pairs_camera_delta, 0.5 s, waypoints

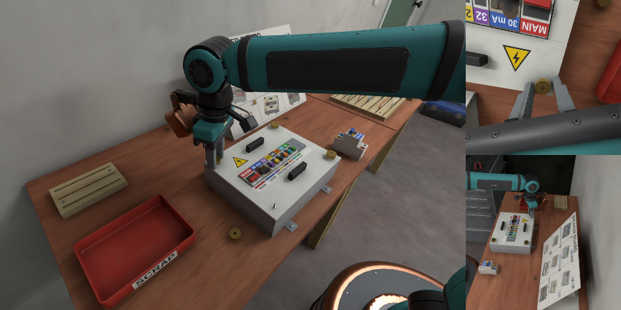R -42 8 562, -3 75 66, -37 60 -71, 32. Base. Camera 460, 3 -75 -66

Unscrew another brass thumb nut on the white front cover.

position x=+4 y=+4 z=-4 rotation rx=+0.0 ry=-0.3 rz=-0.3 | base forward=+0 left=+0 turn_left=+0.0
